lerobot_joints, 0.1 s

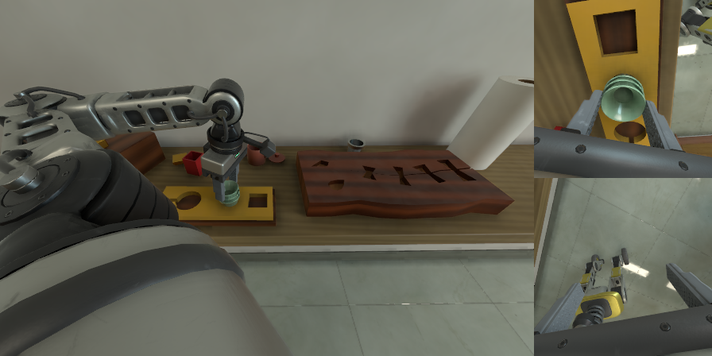R joints -12 139 47 97 143 -104 41, 328 -236 378, 0 0 -100, 0 -100 0, 110. L joints 105 103 -100 139 -92 102 -23, 233 384 79, -7 12 -99, -86 -50 0, 55. Torso joints 481. Base. Head 50 41. Camera 94 64 402, 48 58 -66, 77 -64 0
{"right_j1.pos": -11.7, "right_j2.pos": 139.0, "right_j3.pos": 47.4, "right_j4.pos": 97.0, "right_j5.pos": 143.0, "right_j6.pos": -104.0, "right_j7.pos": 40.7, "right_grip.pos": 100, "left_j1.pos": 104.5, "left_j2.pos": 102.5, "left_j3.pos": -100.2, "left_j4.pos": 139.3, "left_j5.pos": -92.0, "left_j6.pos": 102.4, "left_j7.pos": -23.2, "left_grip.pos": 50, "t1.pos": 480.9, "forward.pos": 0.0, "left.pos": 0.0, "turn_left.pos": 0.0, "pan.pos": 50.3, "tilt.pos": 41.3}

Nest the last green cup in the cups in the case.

{"right_j1.pos": -11.7, "right_j2.pos": 139.0, "right_j3.pos": 47.4, "right_j4.pos": 97.0, "right_j5.pos": 143.0, "right_j6.pos": -104.0, "right_j7.pos": 40.7, "right_grip.pos": 100, "left_j1.pos": 104.5, "left_j2.pos": 102.6, "left_j3.pos": -100.3, "left_j4.pos": 139.4, "left_j5.pos": -92.2, "left_j6.pos": 102.3, "left_j7.pos": -23.2, "left_grip.pos": 60, "t1.pos": 480.8, "forward.pos": 0.0, "left.pos": 0.0, "turn_left.pos": 0.0, "pan.pos": 50.3, "tilt.pos": 41.2}
